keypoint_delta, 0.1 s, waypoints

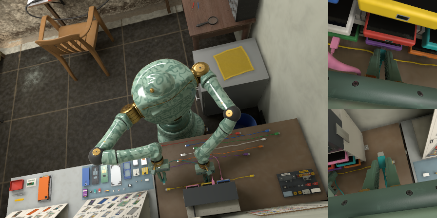R -258 1362 134, 9 77 -63, -99 0 -14, 14. L -14 1530 138, 8 77 -64, -99 0 -13, 11. Base. Camera 1577, -17 91 38, 98 18 0

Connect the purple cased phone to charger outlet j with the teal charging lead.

R500501500486500499514500502 L502500484511500501489500499 B500500500
